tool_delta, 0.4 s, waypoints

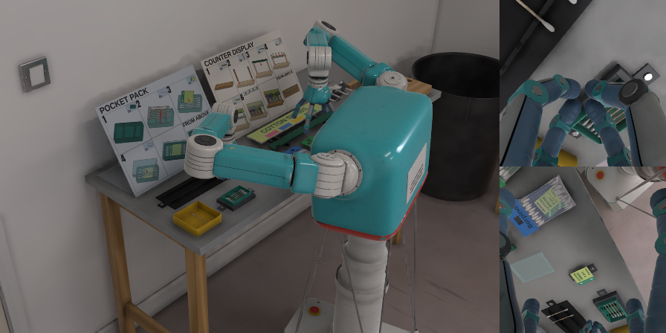R 210 1010 1839, 0 100 0, -46 0 -89, 126, tips 0 -73 123, 72 0 123, 0 72 123, -72 0 123. L -71 1143 1726, 1 100 0, 72 -1 70, 10, tips 0 12 123, 12 0 122, 0 -11 122, -11 0 122. Base. Camera 2000, 0 54 84, 100 0 0

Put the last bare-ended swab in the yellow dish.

R500499501500500500500 L570510506500501422499t500501500i500500501m500500502r499500501 B500500500
